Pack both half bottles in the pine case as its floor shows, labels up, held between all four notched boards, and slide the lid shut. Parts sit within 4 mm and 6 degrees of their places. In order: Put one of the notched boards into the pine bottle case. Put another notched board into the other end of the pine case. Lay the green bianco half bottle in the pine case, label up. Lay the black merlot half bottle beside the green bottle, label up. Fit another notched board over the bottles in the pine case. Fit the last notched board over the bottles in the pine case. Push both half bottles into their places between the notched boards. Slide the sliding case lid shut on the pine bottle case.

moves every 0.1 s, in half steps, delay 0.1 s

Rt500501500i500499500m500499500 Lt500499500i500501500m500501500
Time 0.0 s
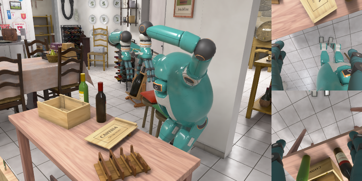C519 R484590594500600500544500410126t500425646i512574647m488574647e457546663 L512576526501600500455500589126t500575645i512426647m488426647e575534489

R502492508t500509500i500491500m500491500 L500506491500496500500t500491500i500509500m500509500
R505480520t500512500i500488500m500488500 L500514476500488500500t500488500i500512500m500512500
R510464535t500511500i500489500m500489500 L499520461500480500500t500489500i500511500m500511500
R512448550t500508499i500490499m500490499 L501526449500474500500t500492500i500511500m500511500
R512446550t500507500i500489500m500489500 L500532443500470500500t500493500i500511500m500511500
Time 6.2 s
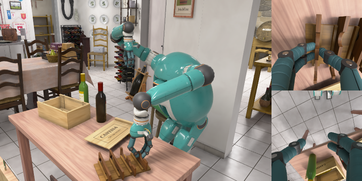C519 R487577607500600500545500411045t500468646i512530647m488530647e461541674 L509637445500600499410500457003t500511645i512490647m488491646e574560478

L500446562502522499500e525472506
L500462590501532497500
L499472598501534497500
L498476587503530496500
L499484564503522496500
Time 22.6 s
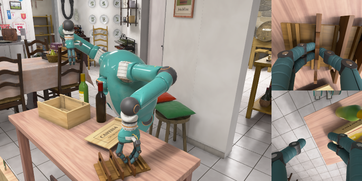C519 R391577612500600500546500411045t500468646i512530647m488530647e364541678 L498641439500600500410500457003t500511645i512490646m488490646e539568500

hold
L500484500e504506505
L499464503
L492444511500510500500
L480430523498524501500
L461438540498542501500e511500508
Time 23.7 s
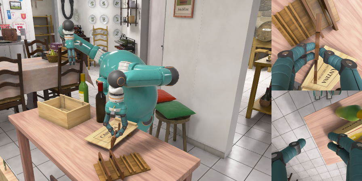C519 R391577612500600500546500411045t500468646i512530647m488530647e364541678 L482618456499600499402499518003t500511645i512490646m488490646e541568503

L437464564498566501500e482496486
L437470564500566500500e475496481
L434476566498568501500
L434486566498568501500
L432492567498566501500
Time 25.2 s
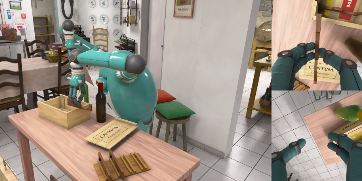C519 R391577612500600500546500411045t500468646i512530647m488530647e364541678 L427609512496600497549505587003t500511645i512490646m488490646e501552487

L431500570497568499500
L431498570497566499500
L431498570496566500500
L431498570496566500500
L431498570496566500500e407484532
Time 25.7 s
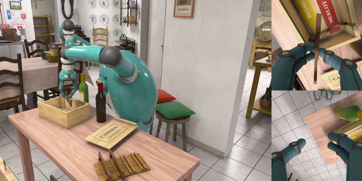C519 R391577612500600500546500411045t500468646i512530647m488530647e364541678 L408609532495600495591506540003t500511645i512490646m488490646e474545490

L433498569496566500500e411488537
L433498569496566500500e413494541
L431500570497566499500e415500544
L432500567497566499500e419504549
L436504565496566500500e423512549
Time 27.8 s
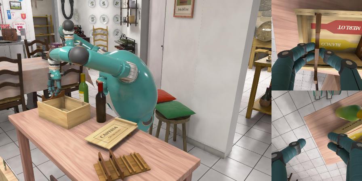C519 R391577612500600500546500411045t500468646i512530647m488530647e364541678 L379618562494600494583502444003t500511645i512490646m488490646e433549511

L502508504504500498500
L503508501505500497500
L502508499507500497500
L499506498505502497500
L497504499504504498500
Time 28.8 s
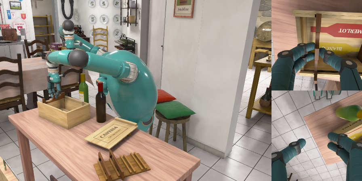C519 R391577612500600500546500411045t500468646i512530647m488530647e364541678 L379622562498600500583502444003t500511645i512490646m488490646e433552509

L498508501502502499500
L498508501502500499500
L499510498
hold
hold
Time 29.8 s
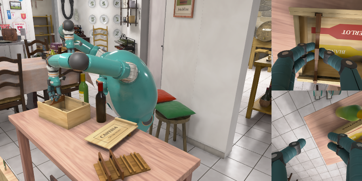C519 R391577612500600500546500411045t500468646i512530647m488530647e364541678 L379627561494600505583508444003t500511645i512490646m488490646e435555506

L503544496515500524500
L503542496515500524500
L503540496515500522500
L503536496514500520500
L502528499508500512500
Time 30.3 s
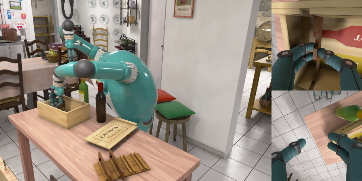C519 R391577612500600500546500411045t500468646i512530647m488530647e364541678 L379638561473595519578533447003t500510644i512489647m488490647e444563496

L500520500t500493497i500511495m500510496
hold
L500504500
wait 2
Lt500497499i500506498m500505498
Lt500501500i500501500m500501500
Lt500502500i500498500m500499500
Lt500503500i500497500m500497500
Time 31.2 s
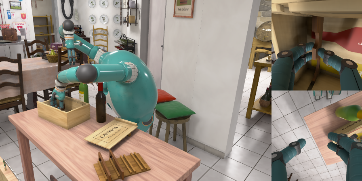C519 R391577612500600500546500411045t500468646i512530647m488530647e364541678 L379642561468592522576539448005t500510644i512488647m488488647e446566494

hold
Lt500502500
Li500499500m500498500
Lt500502501
Lt500502501i500500499m500499499
Lt500502501m500500499
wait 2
R511500490500494500500 L502484499
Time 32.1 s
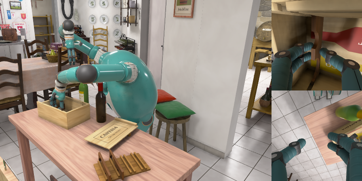C519 R391577612500600500546500411045t500468646i512530647m488530647e364541678 L380642561468592522577538448012t500515645i512486646m488485646e445566494

R522500476500488500500 L504464498e511474499
R541500459500478500500 L506442495
R555502443500470500500 L511428490500498500500
R569506430500462500500 L519416475500490496500
R575510423500458500500e517488395 L526412457500478491500
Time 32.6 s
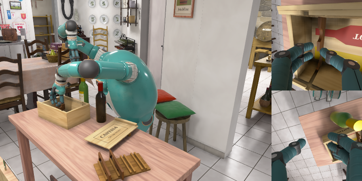C519 R399577604500600501559500419045t500468646i512530647m488530647e364539667 L381631560468592522577538449012t500515645i512485646m488485646e449560494

R570514428498460501500e521492404 L537428432500462485500e558458488
R560516439497466499500e521498417 L545448411499448478500e562466491
R542518458499476498500 L548456398500440476500e561476489
R525520477500486500500 L547458397499440474500e556480492
R509512491 L546458399497440475500
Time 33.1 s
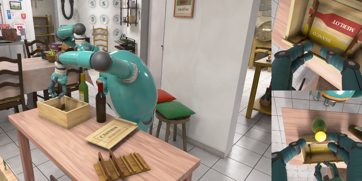C519 R416581587500600501582500443045t500468646i512530647m488530647e369538643 L391613540476597510595525483012t500515645i512485646m488485646e465550490

L546458399497440475500
L544460405498444477500
L537464414499450478500
L528474436500462485500
L517484457498474490500
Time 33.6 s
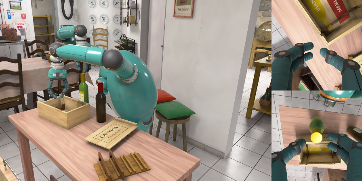C519 R417583585500600500583501445045t500468646i512530647m488530647e369538641 L403602513496600501594504534012t500515645i512485646m488485646e477548489

L508492479497488495500
L502498495
hold
hold
R500510500
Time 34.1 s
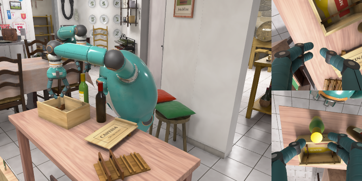C519 R417583585500600500583500445045t500468646i512530647m488530647e369538641 L405600507500600500589500545012t500515645i512485646m488485646e478548488

R500524500499500498500
R500536500
R500540500
R500542500
R500542500
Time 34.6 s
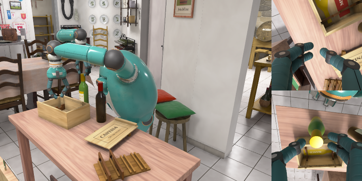C519 R417590585500600500583500445045t500468646i512530647m488530647e367542641 L405600507500600500589500545012t500515645i512485646m488485646e478548488

R500536500
R500528500
R500516500
hold
hold
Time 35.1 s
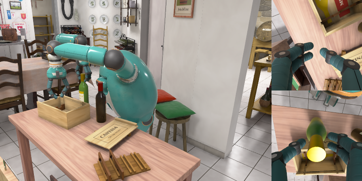C519 R417598585500600500583500445045t500468646i512530647m488530647e365546639 L405600507500600500589500545012t500515645i512485646m488485646e478548488

Rt500505500i500496500m500496500
Ri500495500m500495500
Rt500505500i500495500m500495500
Rt500505500i500495500m500495500
Rt500505500i500495500m500495500
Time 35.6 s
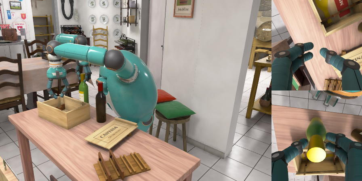C519 R417598585500600500583500445035t500473646i512526647m488526647e365546639 L405600507500600500589500545012t500515645i512485646m488485646e478548488

Rt500505500i500495500m500495500
Rt500505500i500495500m500495500
Rt500501500i500495500m500495500
Ri500495500m500495500
Ri500495500m500495500
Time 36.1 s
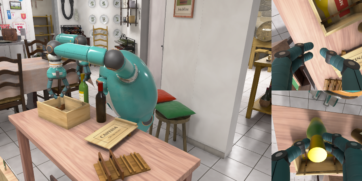C519 R417598585500600500583500445023t500478646i512519647m488519647e365546640 L405600507500600500589500545012t500515645i512485646m488485646e478548488

Ri500495500m500495500
Ri500495500m500500499
Ri500495500m500501500
Rt500507498i500496499m500495499
Rt500519493i500488495m500486495
Rt500524490i500484492m500482493
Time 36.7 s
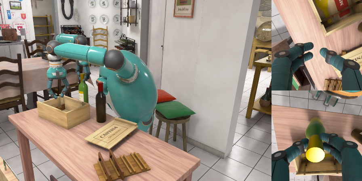C519 R417598585500600500583500445021t500477646i512513647m488516647e365546640 L405600507500600500589500545012t500515645i512485646m488485646e478548488

hold
Rt500523490i500483492m500483493
Rt500524490m500482493
hold
Rt500524489i500482492m500481492
Rt500525489
R500492500500508500500t500526488i500481491m500480491
R500486500500518500500
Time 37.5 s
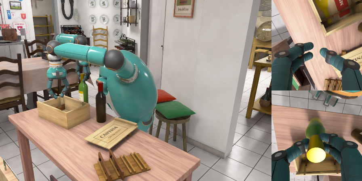C519 R417598585500600500583500444018t500479645i512513646m488515646e365546640 L405600507500600500589500545012t500515645i512485646m488485646e478548488

R500486500500534500500t500528487i500479490m500478490e509476509
R500492500500550500500t500530485i500477489m500476489 Le499494503
R500494500500558500500
R500492500500560500500
R500494500500560500500
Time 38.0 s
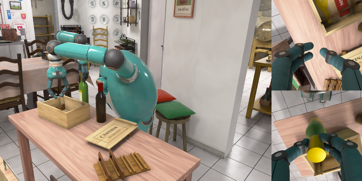C519 R417596585500600500554500416018t500479645i512513646m488514646e367541642 L405600507500600500589500545012t500515645i512485646m488485646e478547489

R500494500500560500500
R500496500500562500500
R500496500500562500500e513474509
R500496500500560500500
R501496502500560500500
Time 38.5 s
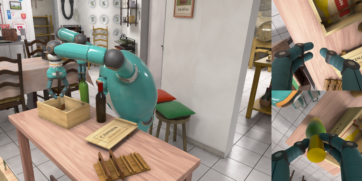C519 R417596585500600500505500400018t500479645i512513646m488515646e369536644 L405600507500600500589500545012t500515645i512485646m488485646e478547489

R501498502500562500500
R500496500500562500500
R500496500500560500500e518476505
R500496500500560500500
R500496500500562500500
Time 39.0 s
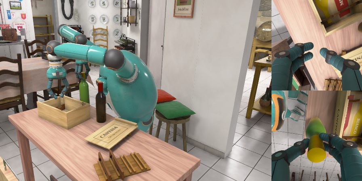C519 R417596585500600499445499417018t500479645i512513646m488515646e373531646 L405600507500600500589500545012t500515645i512485646m488485646e478547489

R500496500500562500500
R500496500502560499500e518476505
R500496500502560499500
R500496500500560500500
R500498500500558500500e503498501
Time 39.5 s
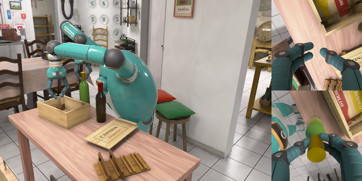C519 R417596585500600500408500460018t500479645i512513646m488515646e377525647 L405600507500600500589500545012t500515645i512485646m488485646e478547489

R500500500500548500500
R500502500500536500500
R501504502500520500500
R503512501t500523491i500482492m500481492
Rt500508498i500494498m500493498
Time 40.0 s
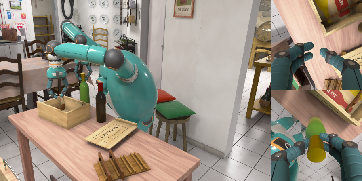C519 R417598585500600500400500493018t500479645i512513646m488515646e378524647 L405600507500600500589500545012t500515645i512485646m488485646e478547489

R500502500t500499500i500501500m500501500
Rt500498500i500502500m500502500
Rt500498500i500503500m500504500
Rt500497500i500504500m500504500
R498502501t500491500i500514500m500512500
Rt500490500m500510500
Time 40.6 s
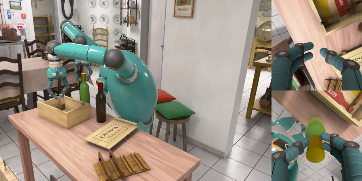C519 R417598585500600500400500493025t500475646i512516647m488518647e377524647 L405600507500600500589500545012t500515645i512485646m488485646e478547489

Rt500491499i500509500
Rt500496499
Rt500503500i500501500
Rt500506500
hold
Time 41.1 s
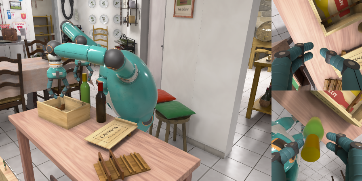C519 R417598585500600500400500493046t500464645i512527647m488528647e377524647 L405600507500600500589500545012t500515645i512485646m488485646e478547489

hold
Rt500502500
R500498500
R500484500t500502500
R499464498t500502500
R499440498t500502500e497502508
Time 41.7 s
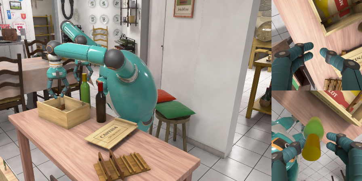C519 R417597585500600500400500493041t500470645i512528647m488528647e378524647 L405600507500600500589500545012t500515645i512485646m488485646e478547489

R497424504501500502500t500499500i500503500m500503500e497500512
R479432521
R459450544t500498500m500502500
R439476568
R424496584
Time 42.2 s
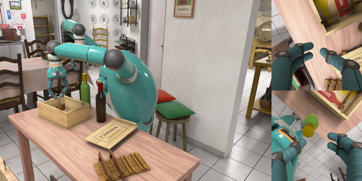C519 R414582588499600500400499493043t500470645i512530647m488530647e376523656 L405600507500600500589500545012t500515645i512485646m488485646e478547489

R419504591e475532613
R419504591e486534612
R420504588e493538609
R420504588
R420504588
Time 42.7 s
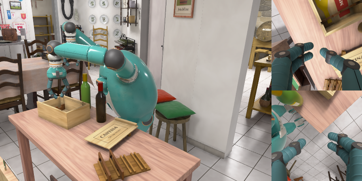C519 R391580614500600500400500493044t500469645i512531647m488530647e371533686 L405600507500600500589500545012t500515645i512485646m488485646e478547489

R418504589501502502500
R418504589497506504500
R421502590494512507500
R421502590489520514500
R421504590485528520500
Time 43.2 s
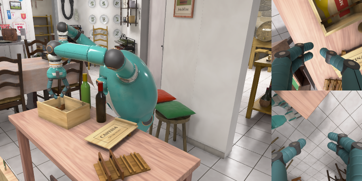C519 R369582639498600497400498497044t500469645i512531647m488530647e377545712 L405600507500600500589500545012t500515645i512485646m488485646e478547489

R422504589484532523500
R422502589482536524500
R422502589481536525500
R421504590481536525500e565540554
R421506590480536523500e560538543
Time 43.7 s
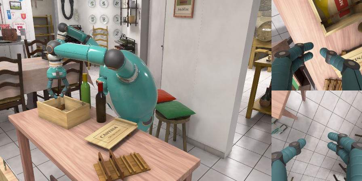C519 R347582663475596485406480529045t500469645i512531647m488530647e394556733 L405600507500600500589500545012t500515645i512485646m488485646e478547489

R422504587480536523500e556534536
R422504589481536525500e550528527
R422504589481536525500e543524522
R422504589481536525500e536520516
R422506587480536523500e527516511
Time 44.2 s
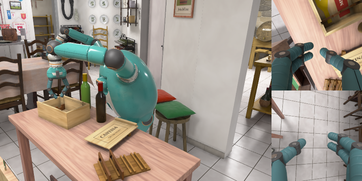C519 R325584688450584481428471563045t500469645i512531647m488530647e409565742 L405599507500600500589500545012t500515645i512485646m488485646e478547489

R419504586480536523500e519510507
R420504588481536525500e511508504
R421506585481536525500e504510503
R421504585481536525500e496504500
R421504585480536523500e489498496
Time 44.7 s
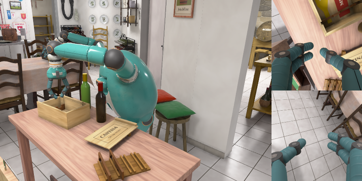C519 R303585713427568488460473587045t500469645i512531647m488530647e413568744 L405600507500600500589500545012t500515645i512485646m488485646e478547489

R420506584480536523500e479496492
R424504578480534523500e471494489
R432504567483530521500
R448502550487522515500
R464500532492514511500
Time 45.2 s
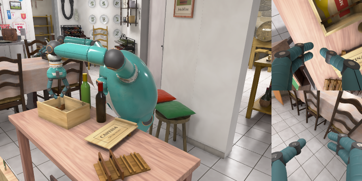C519 R283586737414551503494485599045t500469645i512531647m488530647e407567741 L405600507500600500589500545012t500515645i512485646m488485646e478547489

R483500515496508506500
R495500503
R499500498
hold
hold
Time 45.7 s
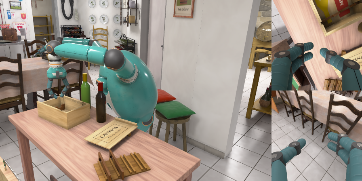C519 R278586741412546507502489599045t500469645i512531647m488530647e405565740 L405600507500600500589500545012t500515645i512485646m488485646e478547489

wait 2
R500502500
R498502501
R497504504501500502500
R496504506500500504500
R495506509500500504500
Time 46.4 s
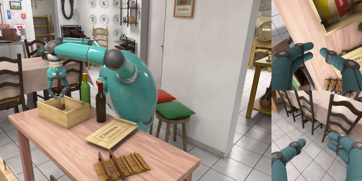C519 R278586741411546507502488599045t500469645i512531647m488530647e404565740 L405600507500600500589500545012t500515645i512485646m488485646e478547489

R495508509500500504500e499490498
R493508510501500506500e501486497
R493510510502500508500e499488498
R494510511502498508500e499490498
R494514511502498508500e498486496
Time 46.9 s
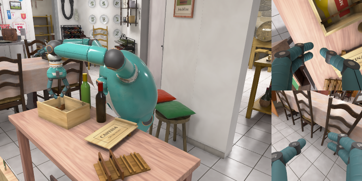C519 R276588744409541507502488599045t500469645i512531647m488530647e404563740 L405600507500600500589500545012t500515645i512485646m488485646e478547489

R495516513502498508500e498488496
R497514512502496508500e498490496
R498516514502496510500e498490496
R500516515501496511500e496488495
R502518514501494511500e495486494
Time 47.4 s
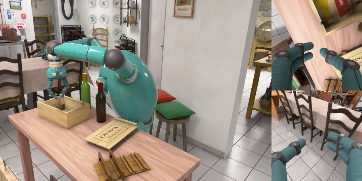C519 R275592747406533505501486599045t500469645i512531647m488530647e404560739 L405600507500600500589500545012t500515645i512485646m488485646e478547489

R505522515502494510500e493490494
R507520515501492511500e493490494
R510520513501490511500e492490493
R515522513500490509500e490492493
R518524514500490509500e490494493
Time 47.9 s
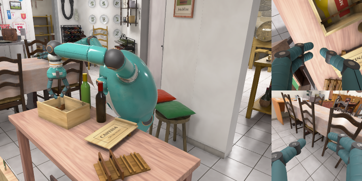C519 R277598751403523498494484599045t500469645i512531647m488530647e402557737 L405600507500600500589500545012t500515645i512485646m488485646e478547489

R521520512500488509500e490494493
R525524511499488507500e489496492
R530522512499486507500e490498493
R535520513497486508500e489500494
R538520511496486506500e489500494
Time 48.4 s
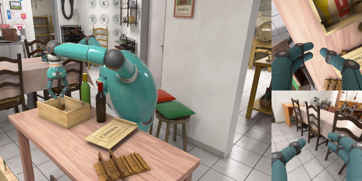C519 R284603754402515486484484597045t500469645i512531647m488530647e399556735 L405600507500600500589500545012t500515645i512485646m488485646e478547489

R542522509497484504500e489504496
R544518510497484504500e492504497
R548516508497484504500e492504497
R551514509495484504500e492506497
R553510509495484503500e492506497
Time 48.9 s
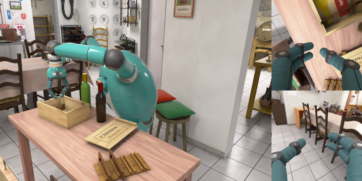C519 R296608756405510472471486595045t500469645i512531647m488530647e397556734 L405600507500600500589500545012t500515645i512485646m488485646e478547489

R553508510494484501500e493508499
R554508508496484500500e493508499
R556506507496484500500
R556502507496486500500
R554498508493486499500
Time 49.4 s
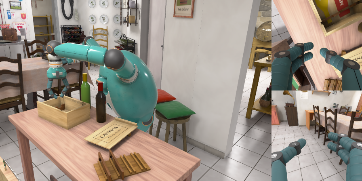C519 R311610758410508458457490590045t500469645i512531647m488530647e395558734 L405600507500600500589500545012t500515645i512485646m488485646e478547489

R552498507495486498500
R549498506495486498500
R546496505495488498500
R545494506495490498500
R540494506495490498500
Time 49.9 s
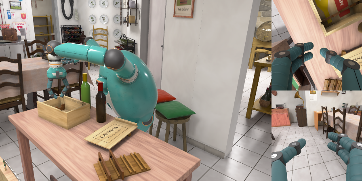C519 R325610759416508447446495584045t500469645i512531647m488530647e396560735 L405600507500600500589500545012t500515645i512485646m488485646e478547489

R535494504496492497500
R530494504497492499500
R527494501497494499500
R521496501497496499500
R516496501497496499500
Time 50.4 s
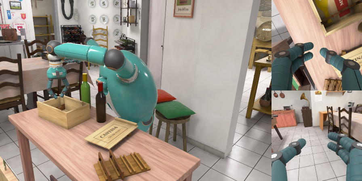C519 R334608760420507441441499581045t500469645i512531647m488530647e396561735 L405600507500600500589500545012t500515645i512485646m488485646e478547489

R512498501
hold
hold
hold
R500494500 L500494500
R500480500498500501500e506484504 L502478499498500501500e497512493
